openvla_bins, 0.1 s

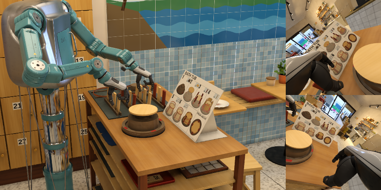R -111 37 1772, 4 91 41, 100 -3 -2, 34, tips 15 13 124, 16 80 125, 6 44 75. L 18 -34 2134, 10 95 28, -99 7 12, 34, tips 15 -13 124, 15 -81 125, 6 -43 75. Base. Camera 864, -1 -94 -33

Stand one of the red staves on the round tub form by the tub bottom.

123 127 120 125 126 128 90 128 128 128 128 128 128 128 128 128 128 127 129 131 129 128 89 128 128 128 128 128 128 128 128 128 128 128 128
